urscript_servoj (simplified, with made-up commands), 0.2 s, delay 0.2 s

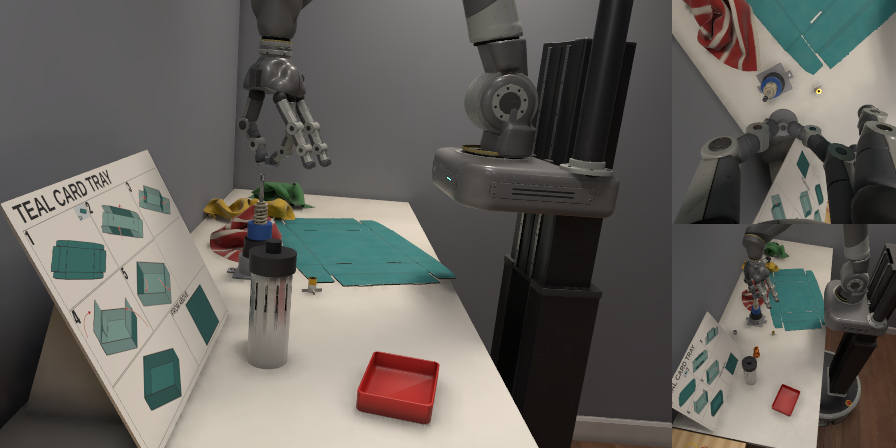R joints 1 12 8 118 -18 59 -156, 505 44 257, 0 0 -100, -84 54 0, 10, tips 0 -19 176, 30 104 173, 0 14 177, -30 106 171. Torso joints 878. Camera 456 1182 405, -8 -97 -24, -100 6 8
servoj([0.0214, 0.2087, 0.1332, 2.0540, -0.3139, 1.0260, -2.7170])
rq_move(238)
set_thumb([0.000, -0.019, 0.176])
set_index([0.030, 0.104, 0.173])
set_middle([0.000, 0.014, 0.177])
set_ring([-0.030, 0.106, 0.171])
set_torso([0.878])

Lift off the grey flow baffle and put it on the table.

servoj([-0.0636, 0.3107, 0.1666, 2.1296, -0.2948, 0.8229, -2.5086])
rq_move(255)
set_thumb([0.000, -0.010, 0.172])
set_index([0.030, 0.102, 0.173])
set_middle([0.000, 0.003, 0.172])
set_ring([-0.030, 0.101, 0.174])
